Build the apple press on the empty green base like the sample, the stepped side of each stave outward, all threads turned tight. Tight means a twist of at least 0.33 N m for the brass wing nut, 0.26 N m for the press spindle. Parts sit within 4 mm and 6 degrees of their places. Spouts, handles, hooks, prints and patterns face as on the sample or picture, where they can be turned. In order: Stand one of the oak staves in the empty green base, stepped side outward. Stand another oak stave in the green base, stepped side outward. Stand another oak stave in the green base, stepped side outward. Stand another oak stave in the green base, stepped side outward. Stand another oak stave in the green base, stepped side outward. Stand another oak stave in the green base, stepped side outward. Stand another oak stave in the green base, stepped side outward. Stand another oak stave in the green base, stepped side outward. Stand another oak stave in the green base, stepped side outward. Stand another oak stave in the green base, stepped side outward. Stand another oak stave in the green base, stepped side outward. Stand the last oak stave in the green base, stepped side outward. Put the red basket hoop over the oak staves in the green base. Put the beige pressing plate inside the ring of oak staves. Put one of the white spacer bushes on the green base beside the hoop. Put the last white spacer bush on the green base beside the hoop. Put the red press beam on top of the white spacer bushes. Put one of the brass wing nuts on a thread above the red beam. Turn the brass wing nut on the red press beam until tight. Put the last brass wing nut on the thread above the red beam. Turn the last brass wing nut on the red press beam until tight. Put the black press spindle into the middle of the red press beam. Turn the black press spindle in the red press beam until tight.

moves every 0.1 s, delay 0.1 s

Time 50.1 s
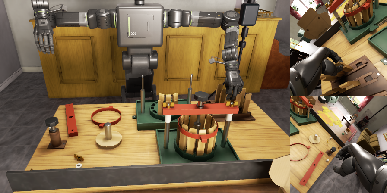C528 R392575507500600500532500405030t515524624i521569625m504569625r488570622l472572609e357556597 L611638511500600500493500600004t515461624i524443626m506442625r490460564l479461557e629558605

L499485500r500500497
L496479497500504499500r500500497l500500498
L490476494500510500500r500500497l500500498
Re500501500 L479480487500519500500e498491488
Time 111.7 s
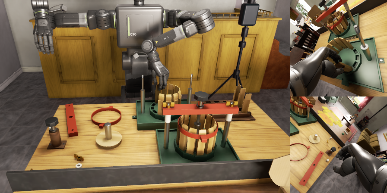C528 R392575507500600500532500405030t515524624i521569625m504569625r488570622l472572609e357557596 L520631528500600502440499580019t515470625i523436626m507436625r490460562l478461558e574548542

L508467501500501500500l500500501
L517466501500502500500r500499501e521474514
L528469500500504500500r500499501
L543473500500506500500r500499501
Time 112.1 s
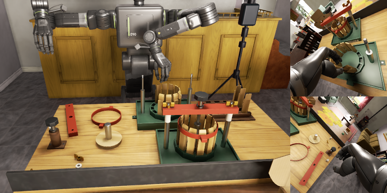C528 R392575507500600500532500405030t515524624i521569625m504569625r488570622l472572609e357557596 L523619529500600501441499581019t515470625i523436626m507436625r490461564l478461559e580539546

L555476501500507500500r500500501
L561479501500508500500e564492555
L561480501500509500500e560498563
L561481501500509500500e556507570
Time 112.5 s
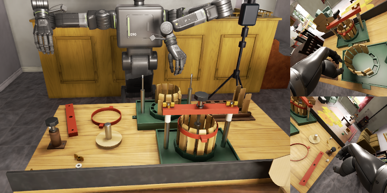C528 R392575507500600500532500405030t515524624i521569625m504569625r488570622l472572609e357557596 L543609528500600501449499586019t515470625i523436626m507436625r490460566l478461559e604534564

L561483501500509500500e549518574
L563488501499509500500e540528576
L564495500499509500500e531537573
L564504500500509500500e521542566
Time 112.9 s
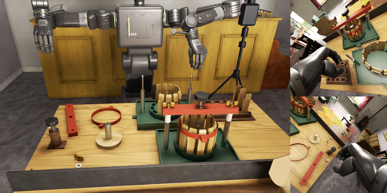C528 R392575507500600500532500405030t515524624i521569625m504569625r488570622l472572609e357557596 L568602529500600501461499592019t515470625i523436626m507436625r490460566l478461559e625540594

L563511500500508499500
L562518500500508499500
L559522500500509499500
L557525500500509500500
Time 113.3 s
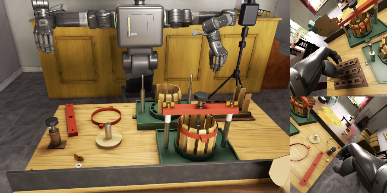C528 R392575508500600500532500405030t515524624i521569625m504569625r488570622l472572609e357556596 L594606529500600501472499596019t515470625i523436626m507436625r490460566l479461559e631556619

L556527500499508500500
L557528500499508499500
L557528500500508499500
L550524500500507499500
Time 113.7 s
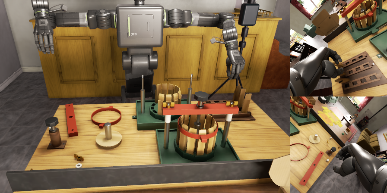C528 R392575508500600500532500405030t515524624i521569625m504569625r488570622l472572609e357556596 L618617529500600500484500599019t515470625i523436626m507436625r490460566l479461559e630562630

L540521499499506500500
L525519499
L513517500500502499500
L503510500
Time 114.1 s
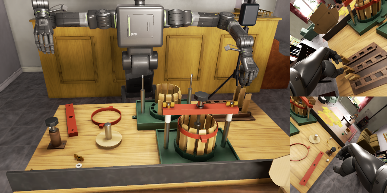C528 R392575507500600500532500405030t515524624i521569625m504569625r488570622l472572609e357556596 L635627529499600500492500600019t515470625i523436626m507436625r490460566l479461559e630561629

L500504500
hold
hold
hold
hold
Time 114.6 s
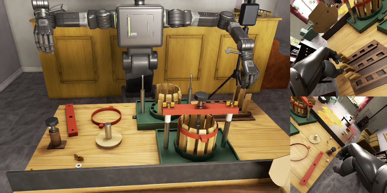C528 R392575508500600500532500405030t515524624i521569625m504569625r488570622l472572609e357556596 L636630529500600500493500600019t515470625i523436626m507436625r490460566l479461559e630561628

L499499499
L498499498
hold
L499500499
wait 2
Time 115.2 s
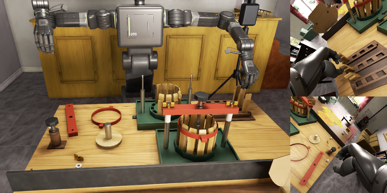C528 R392575507500600500532500405030t515524624i521569625m504569625r488570622l472572609e357556596 L636630529500600500493500600019t515470625i523436626m507436625r490460566l479461559e630560627

L500508500
L501517500
L501520500
L500516500t500496500i500504500m500502501
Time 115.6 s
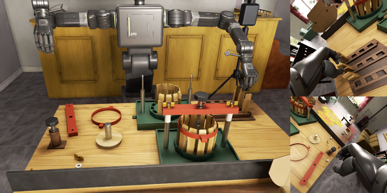C528 R392575508500600500532500405030t515524624i521569625m504569625r488570622l472572609e357556596 L636634529500600500493500600019t515470625i523436626m507436625r490460566l479461559e630560626

L500509500t500494500i500506500m500504501
Li500506500m500505500
Lt500495500i500506500m500506500
Lt500495500i500506500m500506500
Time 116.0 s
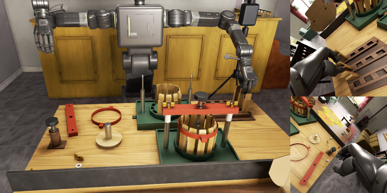C528 R392575507500600500532500405030t515524624i521569625m504569625r488570622l472572609e357556596 L636638529500600500493500600009t515465625i523442626m507441626r490460566l479461559e630560625

Lt500497500i500507500m500506500
Lt501495498i500503498m500502498
Lt501489496i499504497m499503497r500499498l500500498
Lt502483494i498505497m499505497r500500497l501500497
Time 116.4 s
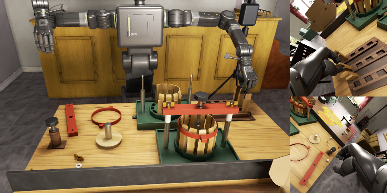C528 R392575507500600500532500405030t515524624i521569625m504569625r488570622l472572609e357556596 L636638529500600500493500600005t515465625i524445626m507444626r490460566l479461559e630560625

Li498507497m499507497
L499498499r500500497l501499497
L499492499i498509497r500500497
L498485499500499500500r500500497l500500498
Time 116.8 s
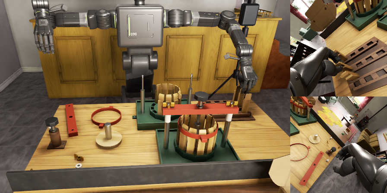C528 R392575507500600500532500405030t515524624i521569625m504569625r488570622l472572609e357556596 L636638529500600500493500600004t515463624i524444626m506444625r490460562l479460556e630560625

L494477500500498500500i499508497r500500497l500500498
L486472499500497500500
L471471498500493500500r500499498l500499498
L457472497500489500500
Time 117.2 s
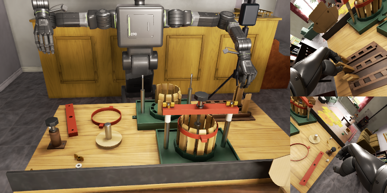C528 R392575508500600500532500405030t515524624i521569625m504569625r488570622l472572609e357556596 L632628529500600500489500599003t515463624i524445626m506444625r491460559l479460553e630560628

L446473496500487500500
L442474496500486500500r499499499l500499499
L441474496500485501500
L442474496500485501500
